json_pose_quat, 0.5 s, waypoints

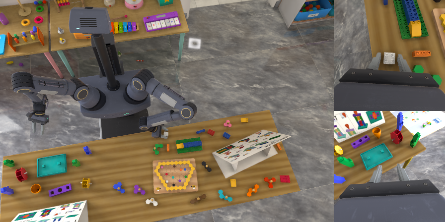R 216 -505 945, 66 -30 -68, -42 -91 0, 42. L 311 305 782, 16 62 -77, 97 -26 -1, 48. Base. Camera 921 157 2579, -40 10 -91, 18 98 2
{"right": {"position": [0.216, -0.505, 0.945], "rotation": [0.084, 0.896, -0.196, 0.389], "gripper": 0.042}, "left": {"position": [0.311, 0.305, 0.782], "rotation": [0.212, -0.746, -0.572, -0.268], "gripper": 0.048}, "base": [0.000, 0.000, 0.000]}

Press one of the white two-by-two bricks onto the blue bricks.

{"right": {"position": [0.216, -0.504, 0.945]}, "left": {"position": [0.311, 0.306, 0.782], "rotation": [0.213, -0.746, -0.572, -0.267], "gripper": 0.000}}
